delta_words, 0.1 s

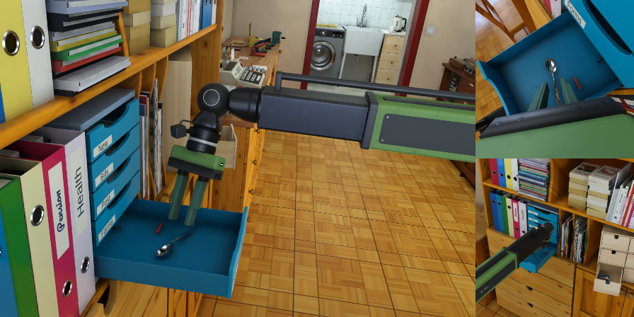R -81 478 778, -20 90 -38, -89 -1 46, 30. Camera 1461, 3 39 92, 100 -8 0

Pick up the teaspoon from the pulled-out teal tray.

R right 2 near 1 tipaway 0
